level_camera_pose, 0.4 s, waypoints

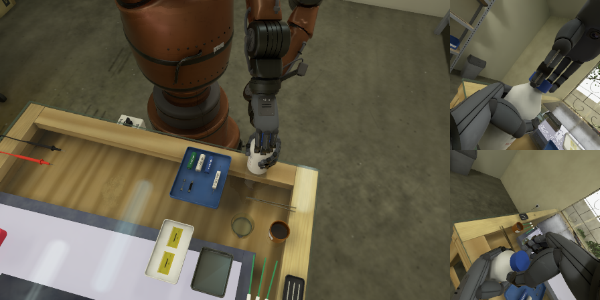R 109 566 373, 0 100 1, 3 1 -100, 48, tips 13 9 104, 18 69 105, 3 69 106, -10 69 102. L 94 624 355, -58 0 -82, -82 0 58, 28, tips 13 -18 102, 17 -61 103, 3 -55 104, -11 -60 101. Camera 698, 2 86 52, 100 -3 0
R527641343500600501503501400048t500500500i500500500m500500500r500500500 L524656339442500418418500558028t500500500i500500500m500500500r500500500

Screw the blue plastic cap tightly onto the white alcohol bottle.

R527642343500600501562501421047i500501500 L523657339442501418418500558013t501463486i500522494m501514493r500508498
